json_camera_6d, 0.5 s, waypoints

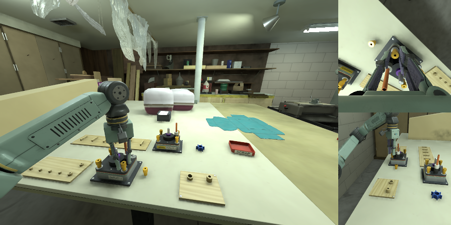R -167 174 411, 0 96 28, -86 14 -48, 24. Base. Camera 374, 0 -96 -28
{"arm": {"position": [-0.167, 0.174, 0.411], "rotation": [0.505, 0.240, -0.829, -0.863, 0.145, -0.484], "gripper": 0.024}, "base": [0.000, 0.000, 0.000]}

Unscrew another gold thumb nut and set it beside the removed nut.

{"arm": {"position": [-0.167, 0.174, 0.412], "rotation": [-0.138, 0.276, -0.951, -0.990, -0.035, 0.134], "gripper": 0.014}, "base": [0.000, 0.000, 0.000]}
